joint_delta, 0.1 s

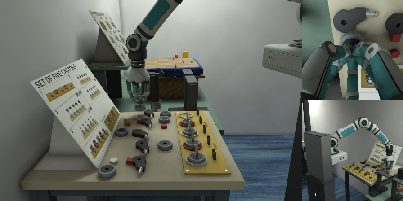R joints 32 55 81 0 43 -57, 588 -330 73, 1 -1 -100, 90 43 0, 3, tips 0 -10 146, 9 -3 146, 5 7 146, -5 7 146, -10 -3 146. Torso joints 752. Base. Camera 662 682 399, -12 -94 -31, -99 13 -4

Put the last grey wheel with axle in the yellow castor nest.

R510435624500444490497t500507496i489504493m493490493r507490493l511504493 B500500500
